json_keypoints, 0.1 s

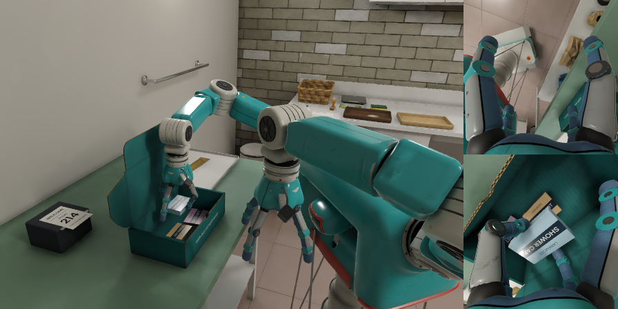R 494 -180 103, 1 0 -100, 82 -57 1, 46, tips 0 -29 124, 86 0 115, 0 31 123, -87 0 116. L 350 170 225, 1 0 -100, 87 50 1, 126, tips 0 73 123, 73 0 123, 0 -73 123, -73 0 123. Base. Camera 557 637 605, -23 -89 -40, -97 25 2
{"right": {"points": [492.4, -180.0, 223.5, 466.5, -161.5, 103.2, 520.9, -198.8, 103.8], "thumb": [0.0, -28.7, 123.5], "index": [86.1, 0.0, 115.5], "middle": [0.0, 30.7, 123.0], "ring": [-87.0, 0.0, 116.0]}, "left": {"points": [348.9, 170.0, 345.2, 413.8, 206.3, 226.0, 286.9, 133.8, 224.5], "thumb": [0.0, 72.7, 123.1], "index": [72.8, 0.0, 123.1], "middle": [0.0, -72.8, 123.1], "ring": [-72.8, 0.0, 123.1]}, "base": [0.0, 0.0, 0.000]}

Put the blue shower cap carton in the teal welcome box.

{"right": {"points": [491.9, -180.3, 185.0, 472.0, -165.8, 64.7, 514.4, -194.9, 65.2], "thumb": [0.0, -24.3, 122.4], "index": [86.2, 0.0, 115.4], "middle": [0.0, 24.5, 121.5], "ring": [-86.9, 0.0, 116.0]}, "left": {"points": [349.3, 170.0, 345.1, 414.1, 206.3, 225.9, 287.3, 133.8, 224.3]}, "base": [-0.2, 0.0, 0.001]}
